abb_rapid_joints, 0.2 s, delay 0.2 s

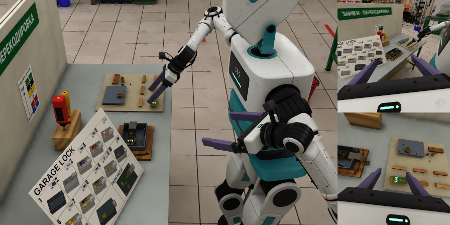R joints 62 87 -80 142 -142 68 77, 418 -343 69, 60 -11 -79, -19 -98 0, 91. L joints -28 51 80 143 -49 81 -10, 274 247 319, 53 -75 -41, -78 -62 13, 128. Torso joints 388. Base. Camera 573 1113 1043, -13 -80 -59, -99 16 0
T_ROB_R: MoveAbsJ [62.2,86.7,-80.0,141.9,-142.0,68.4,77.5], vmax, fine, tool0;
T_ROB_R: g_MoveTo 90.7;
T_ROB_L: MoveAbsJ [-28.4,50.7,79.5,143.0,-49.1,81.3,-10.5], vmax, fine, tool0;
T_ROB_L: g_MoveTo 128.0;
Set_torso [388.3];
Set_base [0.0,0.0,0.0];

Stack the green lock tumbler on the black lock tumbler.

T_ROB_R: MoveAbsJ [59.6,92.6,-81.7,141.6,-144.0,61.9,75.8], vmax, fine, tool0;
T_ROB_L: MoveAbsJ [-28.4,50.8,79.6,143.1,-49.2,81.3,-10.4], vmax, fine, tool0;
